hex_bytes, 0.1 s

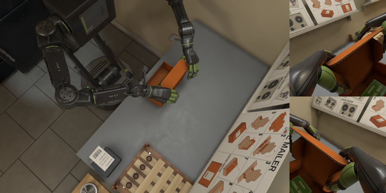R 151 996 360, 40 88 25, 90 -32 -29, 84, tips 17 -3 124, 21 96 125, 4 96 125, -12 97 121, -28 97 106. L 250 1004 487, -15 88 -45, -50 32 81, 83, tips 17 2 125, 21 -96 126, 4 -96 125, -13 -97 122, -27 -94 107. Base. Camera 1982, 3 95 32, 100 -3 0

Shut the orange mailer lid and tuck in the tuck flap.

7CE7ED7D97B972280B2478008008008008008008008008008008008008008008007D68197E383C72F7F524D800800800800800800800800800800800800800800800800800800
